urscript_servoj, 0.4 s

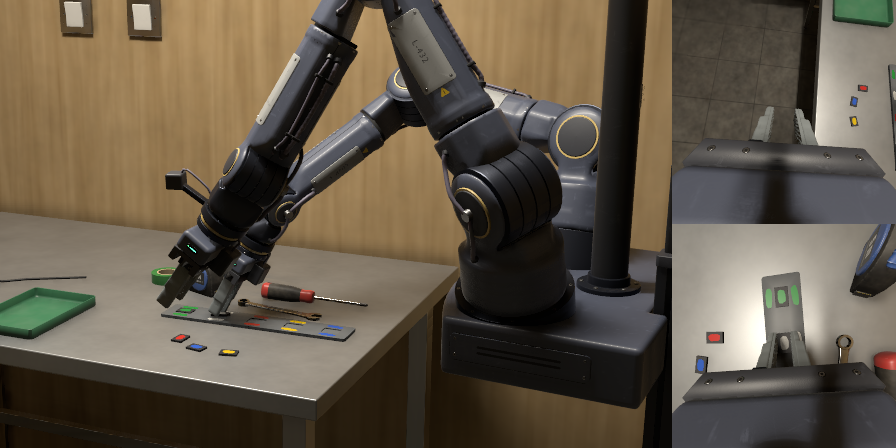R joints 8 78 28 69 92 -34 58, 668 -51 24, 45 13 -88, 13 -99 -9, 19. L joints -28 41 -53 119 120 17 60, 513 299 172, 57 7 -82, 12 -99 0, 29. Torso joints 507. Camera -385 1531 665, 45 -86 -25, -89 -46 1
servoj([0.1363, 1.3644, 0.4967, 1.2066, 1.6034, -0.5890, 1.0165]) # right
rq_move(212) # right
servoj([-0.4932, 0.7119, -0.9246, 2.0705, 2.0861, 0.2899, 1.0522]) # left
rq_move(189) # left
set_torso([0.507])

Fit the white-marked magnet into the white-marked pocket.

servoj([0.0943, 1.3534, 0.4235, 1.2426, 1.4680, -0.5561, 1.1796]) # right
rq_move(255) # right
